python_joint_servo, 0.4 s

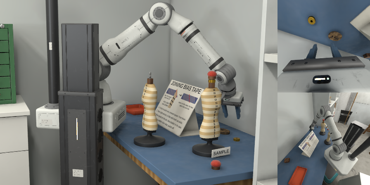R joints 97 46 92 43 43 -109, 85 -627 102, 44 -18 -88, 36 93 -1, 46. Torso joints 486. Base. Camera -1707 -550 495, 97 19 -17, 19 -98 1
arm.servo_j([1.697, 0.804, 1.601, 0.753, 0.747, -1.901])
arm.gripper.move(0.046)
torso.move(0.486)
base.move(0.000, 0.000, 0.000)

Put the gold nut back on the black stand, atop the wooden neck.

arm.servo_j([1.635, 0.879, 1.387, 0.116, 0.888, -1.877])
